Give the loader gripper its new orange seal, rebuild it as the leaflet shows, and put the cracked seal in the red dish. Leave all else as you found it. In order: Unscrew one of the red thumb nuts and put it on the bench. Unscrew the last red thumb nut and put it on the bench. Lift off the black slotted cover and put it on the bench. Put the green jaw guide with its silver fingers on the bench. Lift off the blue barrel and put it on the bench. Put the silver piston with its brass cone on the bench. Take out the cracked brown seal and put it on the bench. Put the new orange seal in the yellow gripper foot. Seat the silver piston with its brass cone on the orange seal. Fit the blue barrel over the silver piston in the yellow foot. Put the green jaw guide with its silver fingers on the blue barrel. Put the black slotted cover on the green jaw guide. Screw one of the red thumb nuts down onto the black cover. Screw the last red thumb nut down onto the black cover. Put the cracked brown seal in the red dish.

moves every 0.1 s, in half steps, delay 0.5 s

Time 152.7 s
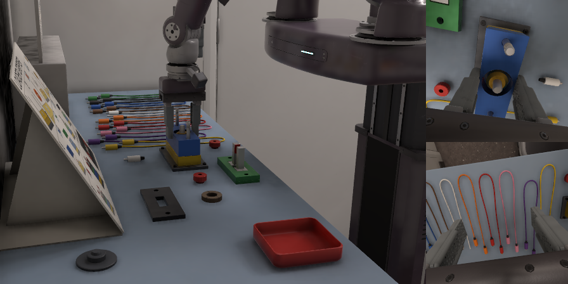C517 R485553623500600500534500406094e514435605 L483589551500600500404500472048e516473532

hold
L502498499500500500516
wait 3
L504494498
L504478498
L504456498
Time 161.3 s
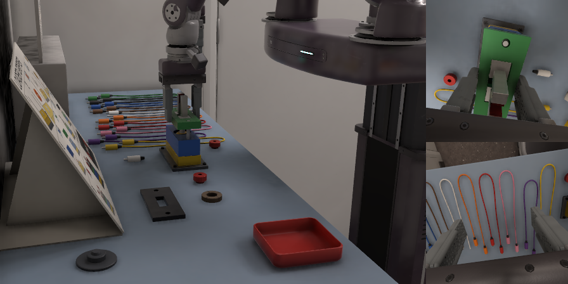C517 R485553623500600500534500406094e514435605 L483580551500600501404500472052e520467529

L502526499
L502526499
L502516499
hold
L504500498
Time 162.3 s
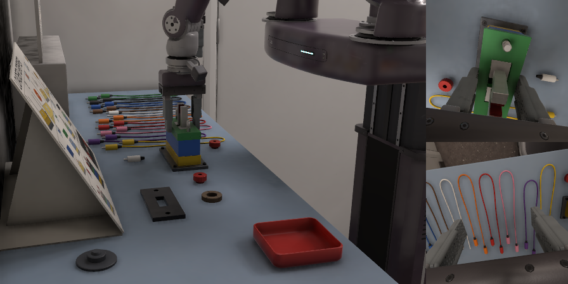C517 R485553623500600500534500406094e514435605 L483586551500600500404500472052e518471530

hold
L502498499500500500515
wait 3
L503492496
L503474494
L501454481
L499438455
L498436431
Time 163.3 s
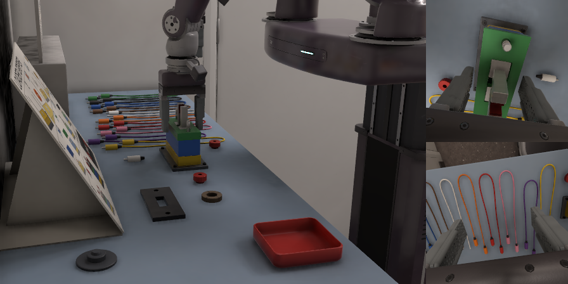C517 R485553623500600500534500406094e514435605 L483585551500600500404500472067e518471530

L496460410
L493492400497500499503
L492520398
L492536398
L494544399
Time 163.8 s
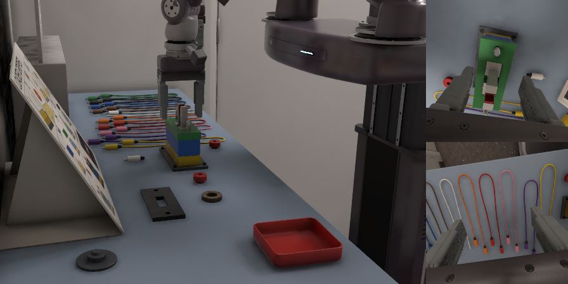C517 R485553623500600500534500406094e514435605 L482575545500600501404500472067e520464526

L493542400
L494544397
L494542399498500501503
L494542402
L494540415
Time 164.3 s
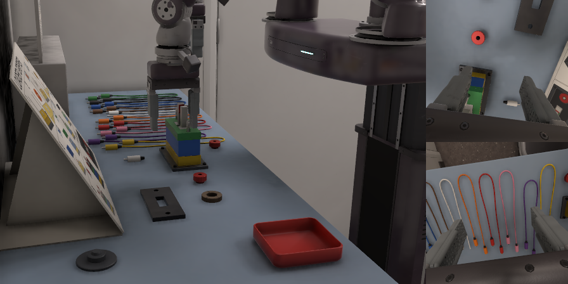C517 R485553623500600500534500406094e514435605 L480577519500600500404500472070e518460511

L496538441
L500530466498500501503
L502514486498500501503
L503502496
hold
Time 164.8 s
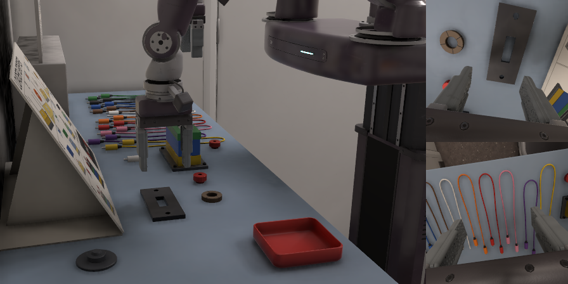C517 R485553623500600500534500406094e514435605 L478589493501600500404501472070e512469495

hold
hold
hold
hold
L502512499
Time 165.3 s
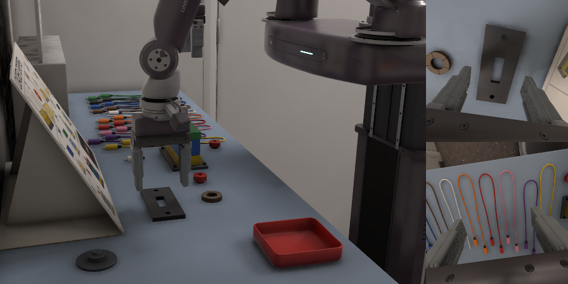C517 R485553623500600500534500406094e514435605 L477594487500600500404500472073e510474490

L501526497
L501530497
L502528499
L502522499
L502516499
hold
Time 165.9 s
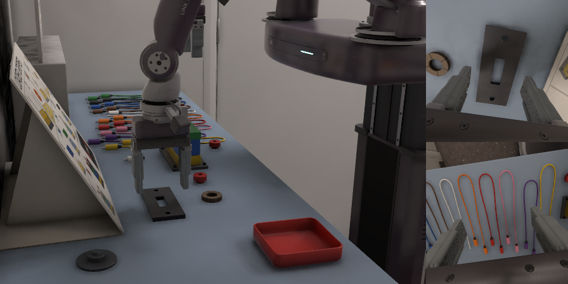C517 R485553623500600500534500406094e514435605 L477596487500600500404500473073e509475490

hold
L504498498501500502481
hold
L502500499
hold
